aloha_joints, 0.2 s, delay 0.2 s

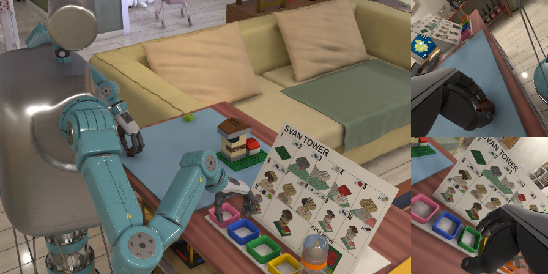R joints -2 60 -1 138 37 -78 42, 385 -321 947, 0 0 -100, 100 0 0, 57, tips 15 10 124, 21 83 125, 4 83 125. L joints 37 84 -75 122 85 -24 -39, 301 290 831, 0 0 -100, -44 90 0, 25, tips 15 -27 124, 21 -67 125, 4 -66 125. Torso joints 337. Base. Camera -181 -1330 1852, 37 78 -50, 90 -43 1
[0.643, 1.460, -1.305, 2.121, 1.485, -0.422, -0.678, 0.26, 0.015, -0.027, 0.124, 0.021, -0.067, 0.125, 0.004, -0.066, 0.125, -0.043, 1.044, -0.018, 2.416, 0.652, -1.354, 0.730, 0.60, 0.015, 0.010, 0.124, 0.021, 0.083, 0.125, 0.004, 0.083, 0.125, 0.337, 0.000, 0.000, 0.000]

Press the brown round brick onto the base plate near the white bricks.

[0.674, 1.523, -1.268, 2.195, 1.515, -0.468, -0.651, 0.11, 0.016, -0.038, 0.122, 0.021, -0.058, 0.123, 0.004, -0.063, 0.124, -0.043, 1.043, -0.019, 2.415, 0.652, -1.354, 0.730, 0.60, 0.015, 0.010, 0.124, 0.021, 0.083, 0.125, 0.004, 0.083, 0.125, 0.337, 0.000, 0.000, 0.000]
